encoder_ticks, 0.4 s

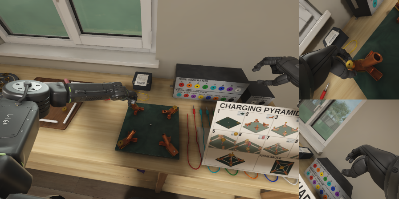R joints 86 92 -81 126 64 -19 30, 511 -289 371, 58 27 -76, 69 32 64, 28, tips 13 19 105, 20 59 105, 5 60 105, -8 34 55, -18 33 50. L joints 78 38 -109 81 53 -35 53, 610 180 40, -3 0 -100, -97 25 3, 33, tips 13 -17 105, 20 -62 105, 5 -63 106, -9 -34 54, -18 -33 49. Torso joints 740. Base. Head 8 48. Camera 131 10 628, 66 9 -74, 14 -99 0
3027,3098,1127,3485,2780,1830,2386,28,13,19,105,20,59,105,5,60,105,-8,34,55,-18,33,50,2939,2482,802,2964,2653,1652,2646,33,13,-17,105,20,-62,105,5,-63,106,-9,-34,54,-18,-33,49,740,0,0,2048,2139,2594

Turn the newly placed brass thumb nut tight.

3026,3097,1126,3486,2776,1831,2388,28,13,19,105,20,59,105,5,60,105,-8,34,55,-18,33,50,2871,2380,909,2935,2485,1244,3187,22,13,-23,105,20,-52,106,5,-62,105,-9,-34,55,-17,-32,50,741,0,0,2048,2140,2594
